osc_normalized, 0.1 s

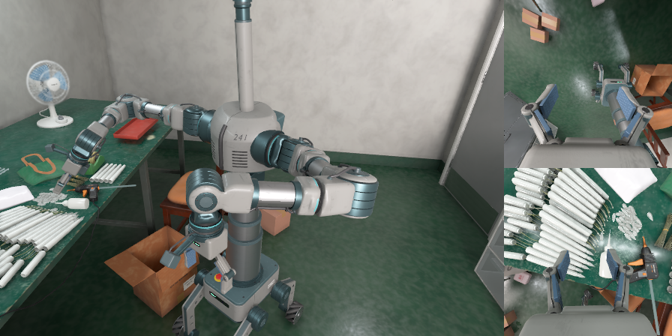R 495 -485 140, 44 -39 -81, -67 -74 -1, 64. L 514 309 249, 0 0 -100, 0 -100 0, 96. Base. Camera 849 668 777, -70 -53 -47, -62 78 4

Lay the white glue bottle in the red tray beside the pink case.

[-0.065, -0.050, -0.045, -0.006, -0.008, -0.058, -0.32, 0.000, -0.002, 0.001, 0.000, 0.000, 0.000, -1.00, 0.000, 0.000, 0.000]
